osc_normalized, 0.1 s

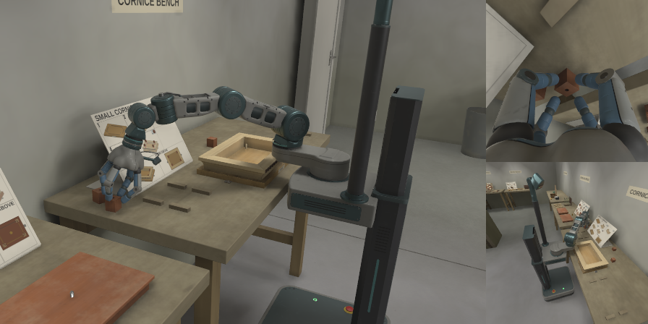R 627 480 52, 21 28 -94, -15 96 25, 48, tips 0 -33 158, 33 0 158, 0 34 157, -33 0 158. Base. Camera -207 1495 642, 35 -87 -34, -92 -39 5

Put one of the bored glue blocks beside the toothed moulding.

[0.002, 0.006, -0.017, 0.000, 0.000, 0.000, 0.56, 0.000, 0.013, 0.003, -0.010, 0.000, 0.003, 0.000, -0.006, 0.003, 0.007, 0.000, 0.003, 0.000, 0.000, 0.000]
